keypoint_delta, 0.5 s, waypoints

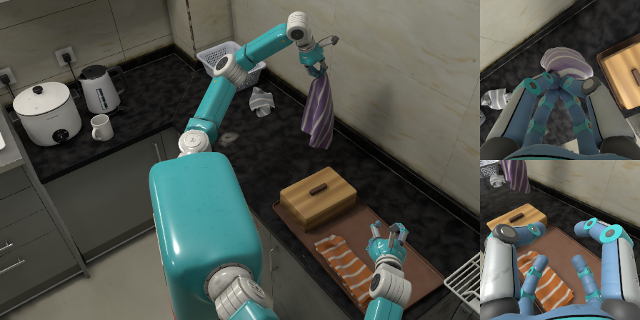R 316 945 691, 23 30 93, 63 68 -38, 47, tips 0 -30 123, 31 0 123, 0 31 123, -30 0 123. L 218 839 1299, 39 91 16, 69 -17 -71, 2, tips 0 8 123, 8 0 123, 0 -8 124, -6 0 124. Base. Camera 1259, -5 69 72, 100 7 0

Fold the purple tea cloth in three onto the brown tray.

R500501501496497501502503497t500500500i500500500m500500500r500500500 L501498494499499503504498496t500466468i456500449m500544448r541500450 B500500500
